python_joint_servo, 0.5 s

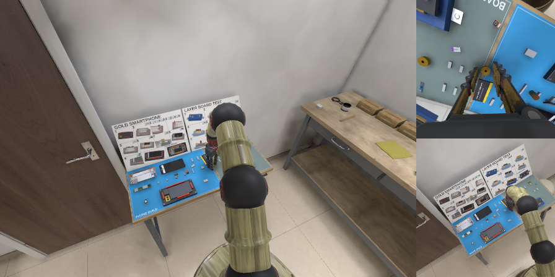R joints 34 49 21 74 0 36 -42, 592 -383 25, 0 -1 -100, -13 99 -1, 36. Torso joints 346. Camera 42 132 992, 54 -47 -70, -65 -76 0
arm.servo_j([0.599, 0.848, 0.371, 1.284, -0.005, 0.626, -0.725])
arm.gripper.move(0.036)
torso.move(0.346)

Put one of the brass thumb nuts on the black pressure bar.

arm.gripper.move(0.013)
